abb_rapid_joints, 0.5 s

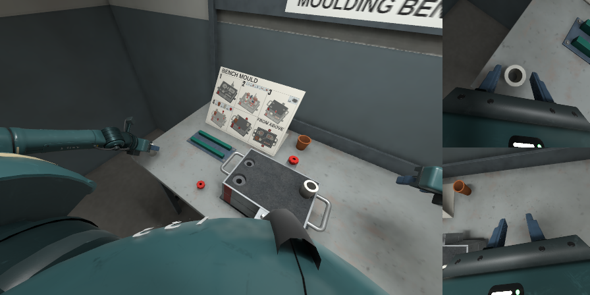R joints 74 85 -84 124 -126 61 57, 460 -382 213, 57 -9 -82, -15 -99 1, 40. L joints 56 83 -94 96 -130 23 46, 455 490 48, 58 3 -82, 7 -100 1, 60. Torso joints 436. Base. Camera 104 26 582, 63 22 -74, 33 -95 0
T_ROB_R: MoveAbsJ [74.4,84.6,-83.6,123.5,-125.8,61.4,57.0], vmax, fine, tool0;
T_ROB_R: g_MoveTo 39.7;
T_ROB_L: MoveAbsJ [56.5,82.7,-93.7,96.2,-130.2,23.2,46.2], vmax, fine, tool0;
T_ROB_L: g_MoveTo 59.9;
Set_torso [435.9];
Set_base [0.0,0.0,0.0];

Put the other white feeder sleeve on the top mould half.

T_ROB_L: MoveAbsJ [55.9,81.6,-93.7,94.9,-130.7,22.6,46.8], vmax, fine, tool0;
T_ROB_L: g_MoveTo 19.9;
